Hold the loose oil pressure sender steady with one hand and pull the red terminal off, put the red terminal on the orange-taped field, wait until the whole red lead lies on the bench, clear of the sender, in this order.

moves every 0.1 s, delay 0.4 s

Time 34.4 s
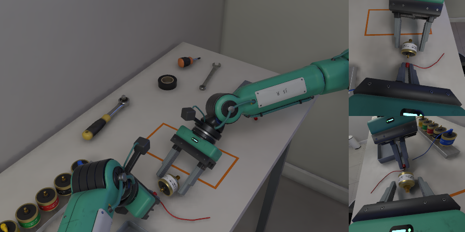C540 R499663382442557442430500571062e620620439 L491661373536581546570509429009e468617255

R520482520 L527477508495500502500e501480523
R528479528 L530485517494500502500e504481532
R533477533 L532492524494500502500
R535478536 L530500529493500502500
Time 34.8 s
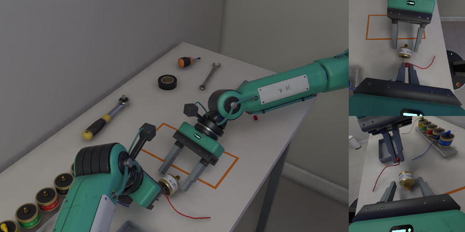C540 R502659385442558442430500571062e624619440 L496651373536584541569506428009e467611257

R535480536 L526505531493500502500
R535482537 L523509532494500502500
R535482537 L519511531494500502500
R535482537e531486497 L515515531494500503500
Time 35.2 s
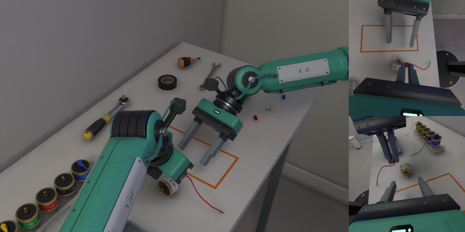C540 R516650399442557442430500571062e640614442 L509648382533589532569501428009e470604273

R535484537 L511517530494500503500
R534485536 L505517527494500502500
R532486533 L499517523493500502500
R527488528 L494516517493500503500
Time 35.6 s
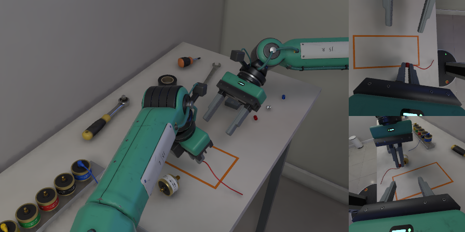C540 R529644414442557442430500571062e653611441 L517652395531592524569496428009e477603289

R522490522 L491514513494500503500
R514493514 L489511508495500502500
R508496508 L491507504496500502500
R504498503 L493504501497500502500
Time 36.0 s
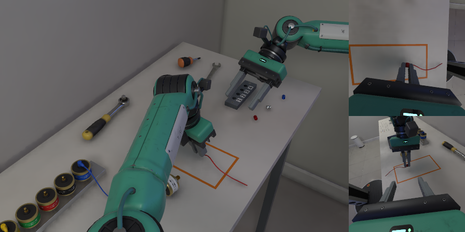C540 R545637431442557442430500571062e667605438 L518661408527595512569489429009e491605308

L496502500498500501500
hold
hold
hold
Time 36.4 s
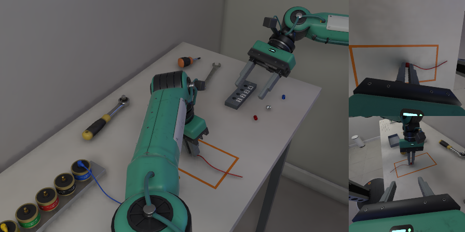C540 R550636436442557442430500571062e670604437 L514665411525597506569486429009e497605314

hold
L500500498500500500515
L500500498500500500513
hold
hold
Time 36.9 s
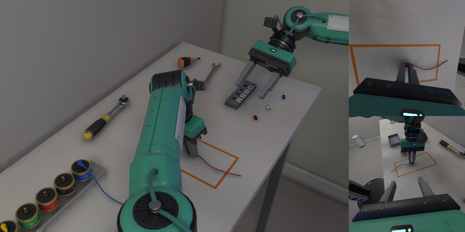C540 R550636436442558442430500571062e670604437 L514665411525597505569486429009e498605315

hold
L500498499
L500498499500500500504
L500494498
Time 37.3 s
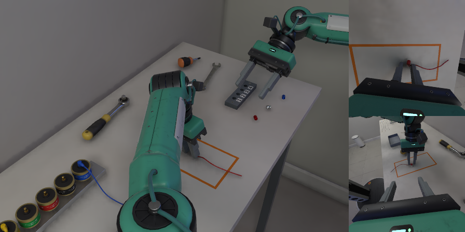C540 R549636436442558442430500571062e670604437 L514666411525597505569486429022e498606315

L500489496500500500503
L498480494
L496471491500500500504
L496464488
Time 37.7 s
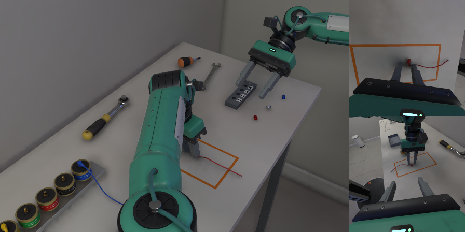C540 R550636436442558442430500571062e670604437 L513665411525597505569486429026e498605315

L496461485500500500503
L495462484
L496466485500500500504
L497476488
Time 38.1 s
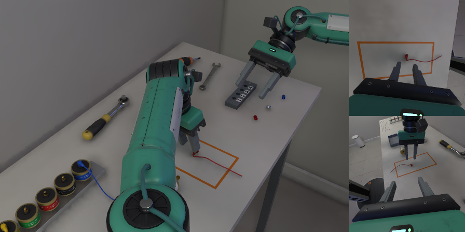C540 R550636436442557442430500571062e670604437 L512654408525597505569486429033e494599311

L498484492
L500493496
L500497498
hold
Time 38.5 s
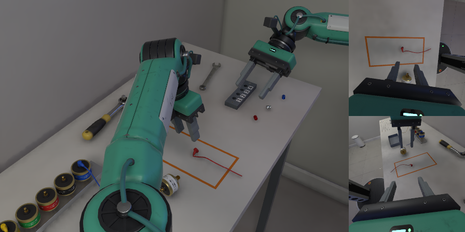C540 R550636436442558442430500571062e670604437 L510640402524597505570486429040e489592306

hold
hold
hold
hold
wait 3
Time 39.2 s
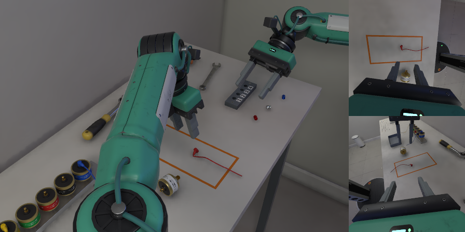C540 R550636436442558442430500571062e670604437 L510638401524597505569486429040e488591305

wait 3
L505502498501499501496
L510507497502498502493
L518514495502498504500
L524521494502497504496
L528527495502497504500
L528530497502497504497
L523529499502497504500
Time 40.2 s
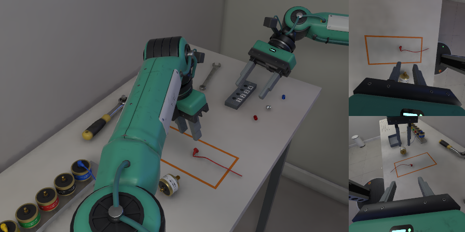C540 R550636436442558442430500571062e670604437 L514642401521597507571490431033e487592304

L515526501502497503496
L508520501502498503500
L504513502502498502500
L503510502501499501500
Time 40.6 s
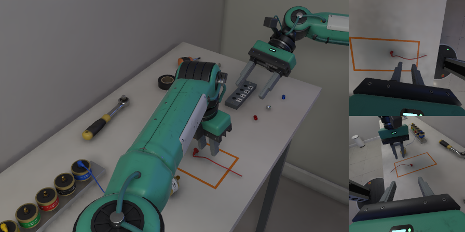C540 R550636436442558442430500571062e670604437 L524653400515598510575495434026e487595304

L502510501
L502510501
L502508501
L501506501
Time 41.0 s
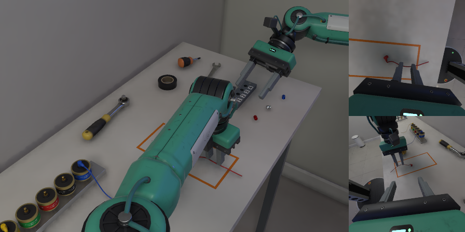C540 R550636436442558442430500571062e670604437 L528662401511598513577500436022e489600306

L501504500
hold
hold
L500494498
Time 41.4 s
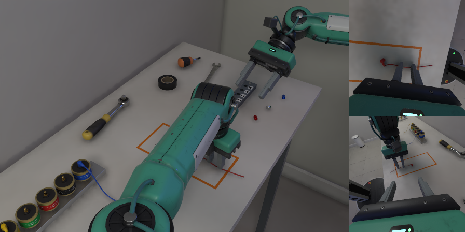C540 R550636436442558442430500571062e670604437 L528666402511598513577500436022e490602308

L499487497500500500503
L496477496
L493468494
L488460490
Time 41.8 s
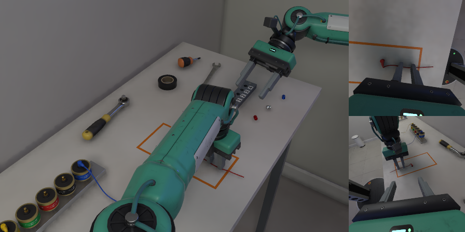C540 R550636436442558442430500571062e670604437 L528666402511598513577500436022e490602308

L485457488500500500503
L483459487
L483465488
L487474491
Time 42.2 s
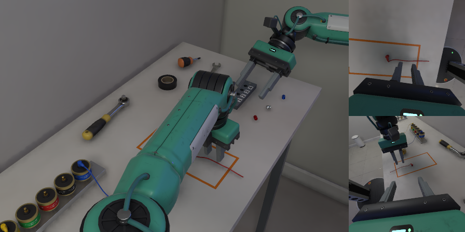C540 R550636436442557442430500571062e670604437 L525653400511599513577500436025e488595305

L492485493
L497492496
L499497498500500500503
hold
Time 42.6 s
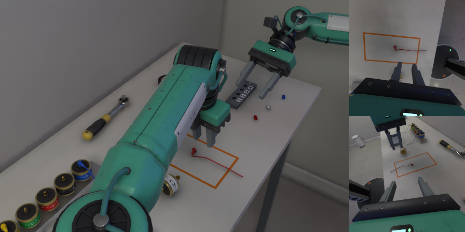C540 R550636436442558442430500571062e670604437 L519639396511598513577500436028e484588300

hold
hold
hold
hold
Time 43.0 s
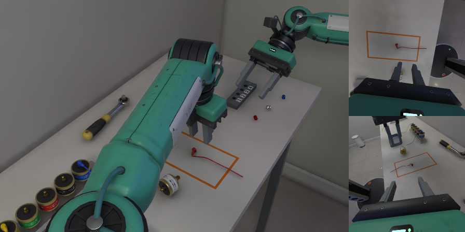C540 R550636436442558442430500571062e670604437 L517636395511598513577500436031e483587298

hold
hold
hold
hold
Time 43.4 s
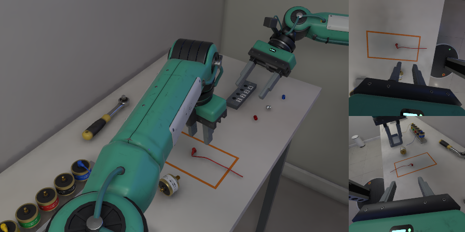C540 R550636436442558442430500571062e670604437 L517637395511598513577500436031e483587298

hold
hold
hold
hold
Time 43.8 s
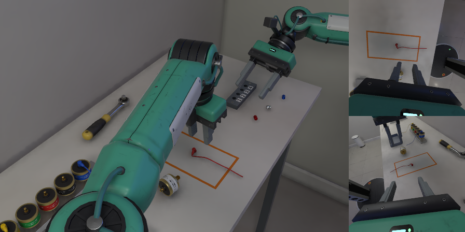C540 R550636436442558442430500571062e670604437 L517637395511598513577500436031e483587298

hold
hold
hold
hold
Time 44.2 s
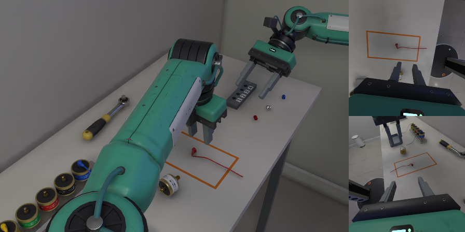C540 R550636436442558442430500571062e670604437 L517637395511598513577500436031e483587298

hold
hold
hold
hold
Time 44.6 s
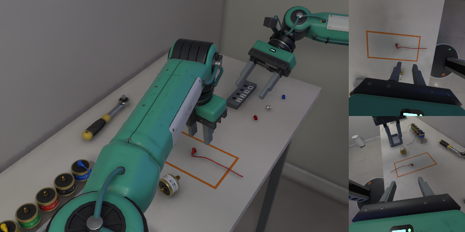C540 R550636436442558442430500571062e670604437 L517637395511598513577500436031e483587298

hold
hold
hold
hold
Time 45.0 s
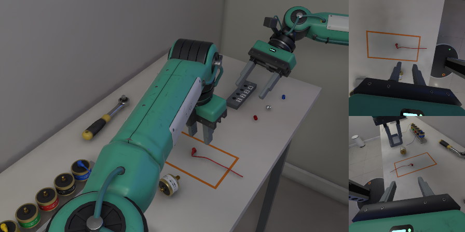C540 R550636436442558442430500571062e670604437 L517637395511598513577500436031e483587298

hold
hold
hold
hold
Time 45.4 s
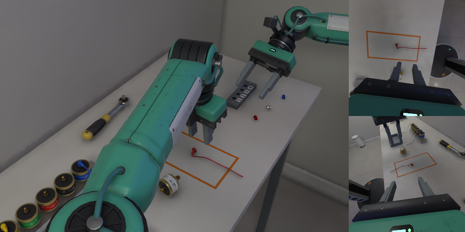C540 R550636436442558442430500571062e670604437 L517637395511598513577500436031e483587298

done
